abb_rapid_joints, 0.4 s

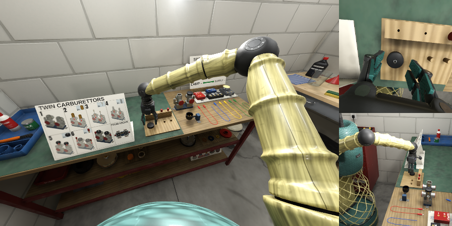R joints 117 6 59 95 117 62 66, 693 167 62, 1 1 -100, 14 -99 -1, 66. Torso joints 595. Camera 136 4 591, 77 4 -63, 6 -100 0
MoveAbsJ [116.9,5.9,58.8,94.7,117.5,62.3,66.5], vmax, fine, tool0;
g_MoveTo 65.8;
Set_torso [594.9];

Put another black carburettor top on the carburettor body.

MoveAbsJ [115.0,5.4,57.9,94.7,115.6,60.8,64.3], vmax, fine, tool0;
